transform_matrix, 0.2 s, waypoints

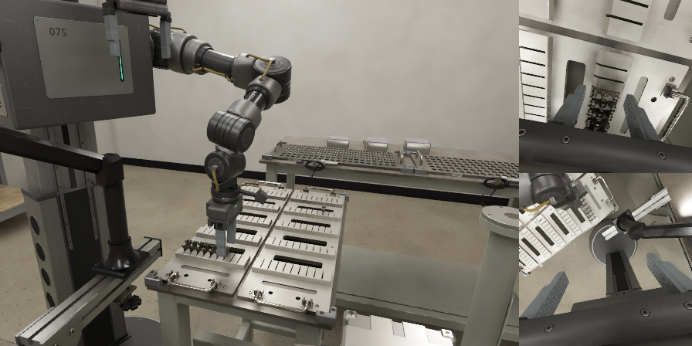R 317 20 501, 0 0 -100, 0 -100 0, 110. L 461 114 55, 0 0 -100, 36 -93 0, 54. Base. Camera 964 -421 479, -57 76 -31, 79 61 2
right matrix: 1.000 -0.001 0.000 0.317 -0.001 -1.000 0.000 0.020 0.000 0.000 -1.000 0.501; gripper: 0.110
left matrix: 0.935 0.355 -0.002 0.461 0.355 -0.935 0.001 0.114 -0.001 -0.001 -1.000 0.055; gripper: 0.054
base: 0.000 0.000 0.000

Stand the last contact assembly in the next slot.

right matrix: 1.000 -0.001 0.000 0.316 -0.001 -1.000 0.000 0.019 0.000 0.000 -1.000 0.501
left matrix: 0.934 0.358 0.000 0.466 0.358 -0.934 0.008 0.145 0.003 -0.008 -1.000 0.076
